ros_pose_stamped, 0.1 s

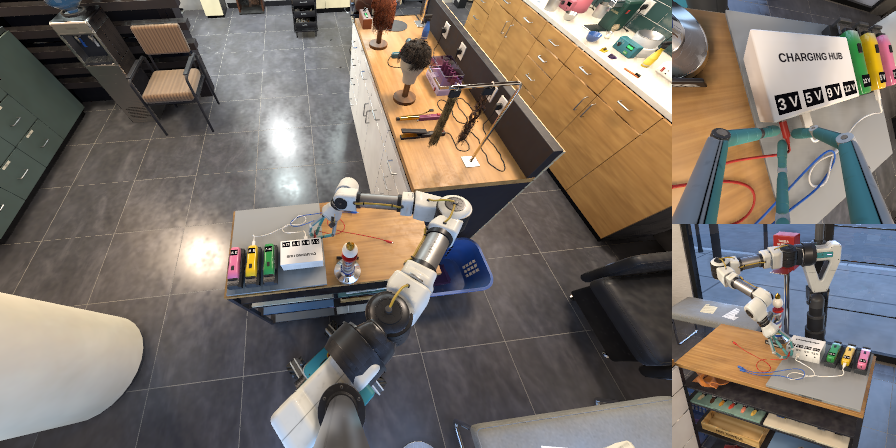R 480 -318 50, 14 50 -86, 96 15 24, 18, tips 0 -13 198, 9 14 198, -14 5 199. Base. Head -42 60. Camera 49 -56 1027, 37 -33 -87, -67 -74 0
pose: {position: {x: 0.4804, y: -0.3185, z: 0.0498}, orientation: {x: -0.602, y: -0.752, z: -0.247, w: 0.105}}
gripper: {position: 0.0177}
thumb: {thumb_x: 0.0000, thumb_y: -0.0135, thumb_z: 0.1977}
index: {index_x: 0.0095, index_y: 0.0140, index_z: 0.1981}
middle: {middle_x: -0.0145, middle_y: 0.0050, middle_z: 0.1986}
base: {forward: 0.0000, left: 0.0000, turn_left: 0.000}
head: {pan: -0.734, tilt: 1.048}

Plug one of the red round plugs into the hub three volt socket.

pose: {position: {x: 0.4821, y: -0.3203, z: 0.0495}, orientation: {x: -0.602, y: -0.752, z: -0.247, w: 0.105}}
gripper: {position: 0.0257}
thumb: {thumb_x: 0.0000, thumb_y: -0.0195, thumb_z: 0.1997}
index: {index_x: 0.0165, index_y: 0.0110, index_z: 0.2001}
middle: {middle_x: -0.0169, middle_y: 0.0090, middle_z: 0.1993}
base: {forward: -0.0001, left: 0.0002, turn_left: 0.000}
head: {pan: -0.733, tilt: 1.048}
